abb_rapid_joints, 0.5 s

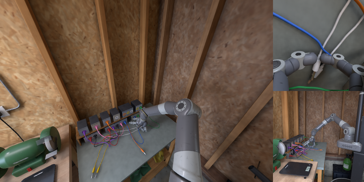R joints 32 57 45 98 -68 41 -17, 682 33 7, 20 10 -98, 66 72 21, 4, tips 0 -15 158, 30 124 158, 0 13 161, -30 125 157. Torso joints 751. Base. Camera 30 147 846, 86 -9 -49, -11 -99 0
MoveAbsJ [32.1,57.5,44.9,98.2,-67.8,41.4,-17.1], vmax, fine, tool0;
g_MoveTo 4.4;
Set_thumb [0.0,-15.0,158.2];
Set_index [30.3,124.2,157.5];
Set_middle [0.0,12.7,160.7];
Set_ring [-30.3,124.9,156.8];
Set_torso [751.5];
Set_base [0.0,0.0,0.0];

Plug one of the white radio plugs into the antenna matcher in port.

MoveAbsJ [32.2,57.6,44.8,98.3,-67.9,41.0,-16.9], vmax, fine, tool0;
g_MoveTo 0.0;
Set_thumb [0.0,-2.7,150.4];
Set_index [30.3,110.0,168.5];
Set_middle [0.0,-9.5,147.3];
Set_ring [-30.3,111.2,167.6];
Set_base [0.2,0.0,0.0];
